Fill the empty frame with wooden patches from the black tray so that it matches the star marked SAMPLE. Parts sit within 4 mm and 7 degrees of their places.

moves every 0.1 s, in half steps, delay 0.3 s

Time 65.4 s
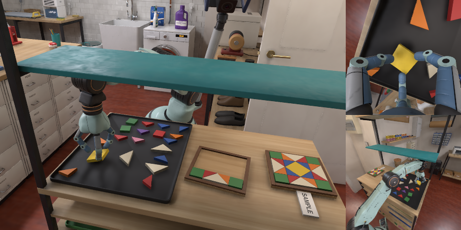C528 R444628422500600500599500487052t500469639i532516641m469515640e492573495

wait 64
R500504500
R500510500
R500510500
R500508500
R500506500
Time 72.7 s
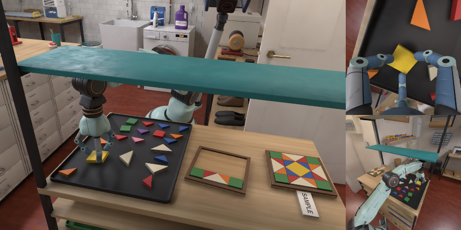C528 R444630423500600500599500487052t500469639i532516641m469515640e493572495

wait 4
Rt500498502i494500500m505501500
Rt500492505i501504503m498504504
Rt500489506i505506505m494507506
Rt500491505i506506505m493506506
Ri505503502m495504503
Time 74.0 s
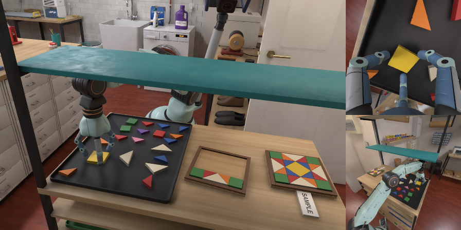C528 R444631423500600500599500487072t500456646i538522646m462522647e493572495

R503502501500502500500t500505494i495497494m504498494
R507504500
R506508501500502500500t500505494i496498494m504498494
R503510501t500505494i496498494m504498494
R500510500i496498494m504498494
R500508500i499500499m500500501
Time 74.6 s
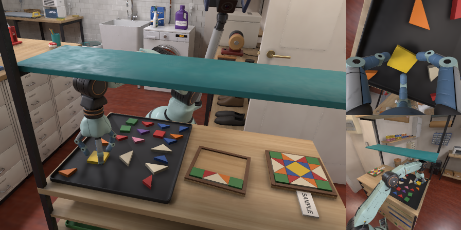C528 R445631423500600500599500485061t500462640i533519640m466519641e494572495

R500506500t500501502i497499500m503499500
Rt500501504i494497500m507496500
Ri493496499m507496498
R500506500502500499500
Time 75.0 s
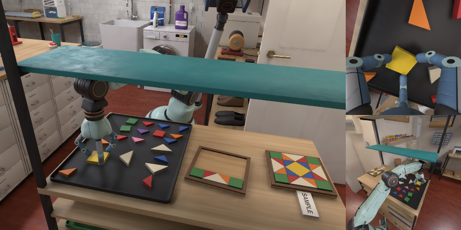C528 R445633423500600499599500485058t500465637i532518637m467519638e494572495

Rt500502500
Rm507498498
hold
hold
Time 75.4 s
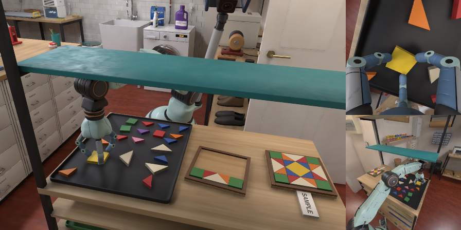C528 R445632423499600500599501485057t500465639i532518638m467518638e494572495

R500506500
R500502500
R500500500
R500498500t500502500i493498498
R500496500t500502501i493497498m507497498
R500494500i492497497m508496497
Rt500503500i491496497m509496497
R500498500t500503499i490496497m510496497
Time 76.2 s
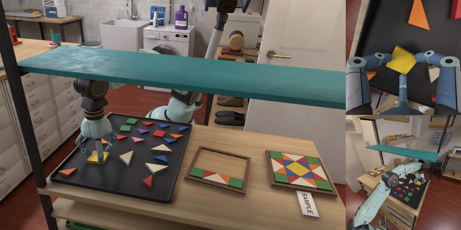C528 R445632423500600500599500485056t500466639i532517638m467517638e493572495

Ri490497497m511497497
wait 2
R500496500
R500494500t500504499
R500492500
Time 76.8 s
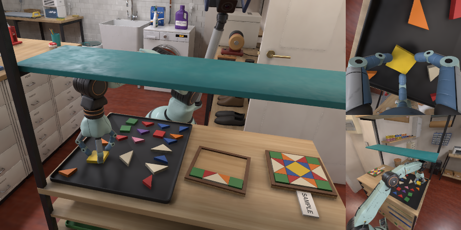C528 R445631423500600500599500485055t500466640i532516638m467516638e493572495

R500490500
R500488500
R500488500
hold
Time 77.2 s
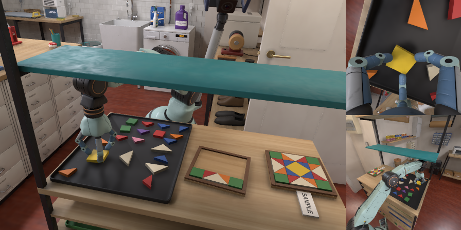C528 R445630423500600500599500485055t500466640i532516638m467516638e493572495

Rt500504498
hold
hold
R521500499500498500500
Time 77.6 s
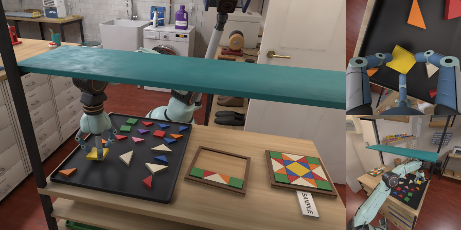C528 R445628423500600500599500485055t500466640i532516638m467516638e493572495

R542498499500494500500
R567498497498488501500
R585500495499486503500
R608500494499482503500
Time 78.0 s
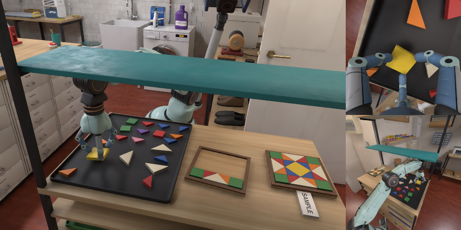C528 R448628422500600500599500486055t500466640i532516638m468516638e496570495

R624498493499480503500
R632498493500478500500
R630500494500478500500
R629500492498478501500
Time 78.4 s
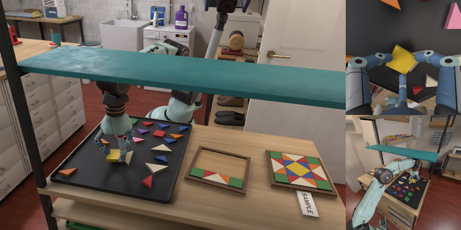C528 R468628421498600499600502499055t500466640i532516638m468517638e511561499

R632496493498478501500
R629496492501478502500
R632496493501478502500
R629498492500480500500
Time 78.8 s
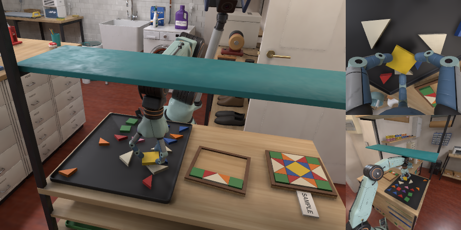C528 R496628419497600498599503515055t500466640i532516638m468517638e524557503

R627498493500480500500
R613500493500482500500
R594500494500484500500
R569500496500488500500
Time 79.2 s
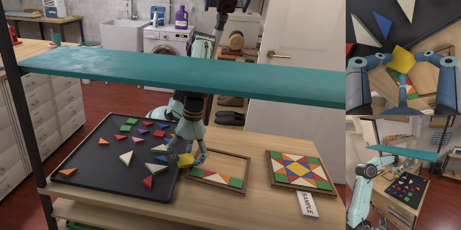C528 R525627417495600498595505531055t500466640i532516638m468517638e535557504

R551500498500490500500
R531498499
R513498498
R504498499
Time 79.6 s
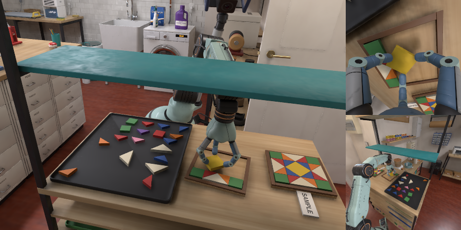C528 R543627415495600497591506541055t500466640i532516638m468517638e540559503

hold
hold
hold
hold
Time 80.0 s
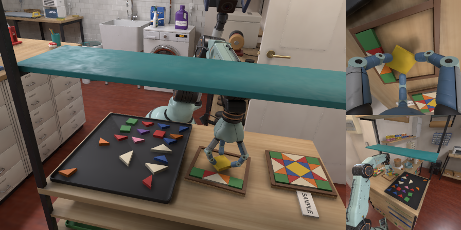C528 R546627415495600497591506542055t500466640i532516638m468517638e541559503

R498500501
R498502501502498499500
R498506501
R499510498
R500510500
R500510500
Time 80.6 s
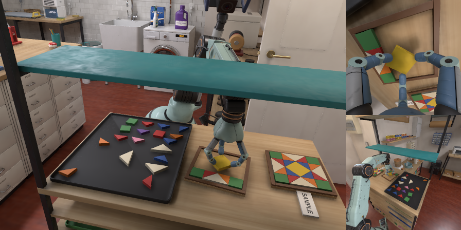C528 R546627415495600498590505543055t500466640i532516638m468517638e541559503

R500510500
R500510500
R497506499
hold
